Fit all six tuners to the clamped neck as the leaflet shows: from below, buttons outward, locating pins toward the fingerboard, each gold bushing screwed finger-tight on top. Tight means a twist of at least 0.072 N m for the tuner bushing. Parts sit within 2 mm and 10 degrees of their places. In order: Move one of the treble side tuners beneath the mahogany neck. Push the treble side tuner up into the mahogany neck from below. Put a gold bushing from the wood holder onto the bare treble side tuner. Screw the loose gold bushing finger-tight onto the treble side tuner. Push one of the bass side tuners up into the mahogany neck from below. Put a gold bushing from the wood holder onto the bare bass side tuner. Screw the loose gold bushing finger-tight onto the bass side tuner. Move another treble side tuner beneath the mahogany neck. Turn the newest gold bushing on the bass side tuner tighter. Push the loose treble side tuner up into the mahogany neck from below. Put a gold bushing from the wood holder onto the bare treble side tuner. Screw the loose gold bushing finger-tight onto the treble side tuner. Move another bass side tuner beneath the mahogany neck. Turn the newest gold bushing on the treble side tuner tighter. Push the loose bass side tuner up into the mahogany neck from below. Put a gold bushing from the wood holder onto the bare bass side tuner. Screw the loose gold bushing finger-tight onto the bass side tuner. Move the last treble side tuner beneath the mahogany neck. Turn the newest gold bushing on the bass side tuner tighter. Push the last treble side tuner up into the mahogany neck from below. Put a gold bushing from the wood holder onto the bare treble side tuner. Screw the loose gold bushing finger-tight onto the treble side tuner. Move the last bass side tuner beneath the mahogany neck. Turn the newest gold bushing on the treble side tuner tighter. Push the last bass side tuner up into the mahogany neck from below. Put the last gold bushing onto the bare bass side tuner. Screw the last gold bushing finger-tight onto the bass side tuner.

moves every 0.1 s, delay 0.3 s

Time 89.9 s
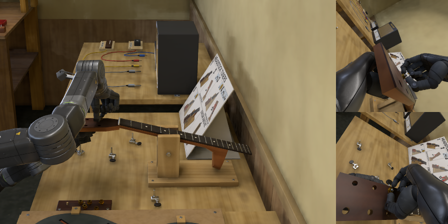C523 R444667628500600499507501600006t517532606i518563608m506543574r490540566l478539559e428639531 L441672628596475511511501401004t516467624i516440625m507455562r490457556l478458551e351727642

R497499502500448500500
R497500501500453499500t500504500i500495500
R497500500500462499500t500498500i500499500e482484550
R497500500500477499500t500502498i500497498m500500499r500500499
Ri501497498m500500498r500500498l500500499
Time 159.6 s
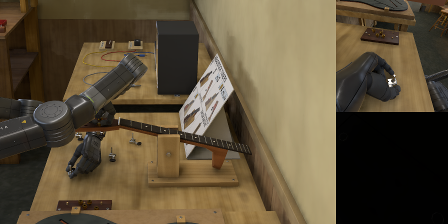C523 R444667617500600501404499527001t517534606i518557607m507544574r490540565l479539559e423639557 L419711622438574473459500591017t515475624i515431625m506455570r490459564l479462557e370686686

R500499499500522500500t501505498m500500498r500501498 L506484509497488505500t500492498i501508498m500501500r500500499l500499500
R500499498500533500500t500506498i501494498 L503489512495481508500t500497499i500503499m499500500r500501500l501500500
R500499498500537500500t500507497i501493497m500500498l500500499e510506453 L501494514493475510500t500502501i500499501m500500501r500500501
R500500498500538500500t501508496r499500499 L499495515491470511500m500500501r500500501l500500501e463511528
R500500498501537500500t501509496i501492496l500501499 L498495516489469510500e457511528
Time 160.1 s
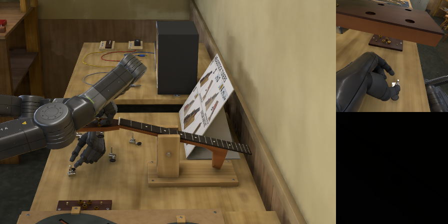C523 R444667617500600500408500539001t518534606i519557607m507544570r490541563l479540556e424639553 L423702624438571466452499588012t515472624i515434625m506456574r490460566l479461559e371683687

R500500498501536500500 L498493516488468509500e454510527
R500500498501535500500t502510495i502491495m500500499r500501499l501500499 L499492516487468508500
R500500498500535500500 L500489515486468507500
R500500498500535500500t502511495i502489494m500500498r500500498l501500499 L500486515486469505500
R499500498500536500500 L500484515485468503500
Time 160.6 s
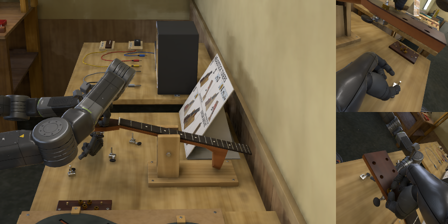C523 R445667617500600500452500588001t517535606i518557608m507544568r490541561l478540555e428640529 L424698631456551426414500551014t515474625i515433626m506457574r490460566l478461560e348689702

R499500498501536500500t502512494i503489493l500501499e494484478 L501484514485468502500
R499500498501535500500 L502484513485468500500
R499500498500535500500t502514493i500487492m500501499r500501499l500500499 L503483513486468499500
R499500499500530499500 L501485510488473498500
R500500499500520499500t505515492i496487492m500500499r500501499l500500499 L500488507491482498500
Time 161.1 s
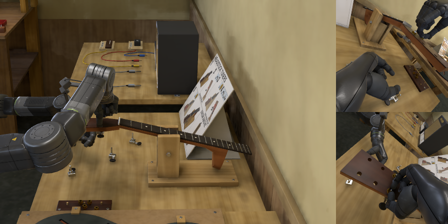C523 R445667617500600500503500600001t517535606i521557608m507544566r490541559l479541554e427636520 L425692637495530405400500505014t515474625i515433626m506457574r490460566l478461560e329689708

R501500499500512500500 L500491500494490497500e500472510
R501501499500509500500t506516490i501485490m500500499r500500499 L501494500496492498500e506464510
R500501498500509500500 L501495502496492498500e506463509
R500501498500509500500t505518489m500501498r500501498l500501499 L501496506497491499500e503472506
R500501498500509500500 L499496503497492499500
